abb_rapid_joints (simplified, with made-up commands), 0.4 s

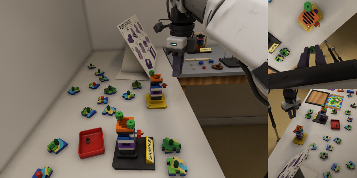R joints -23 112 73 111 63 97 -56, 571 -259 152, 0 -1 -100, -60 -80 0, 18. Torso joints 547. Base. Camera 740 219 386, -4 -86 -51, -100 8 -5
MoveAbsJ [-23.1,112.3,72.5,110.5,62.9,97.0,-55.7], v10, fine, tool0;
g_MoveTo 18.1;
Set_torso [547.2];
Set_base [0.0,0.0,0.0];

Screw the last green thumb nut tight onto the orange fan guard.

MoveAbsJ [-19.8,113.9,74.7,104.6,63.1,97.4,-98.4], v80, fine, tool0;
g_MoveTo 0.0;
Set_base [0.1,0.0,0.0];
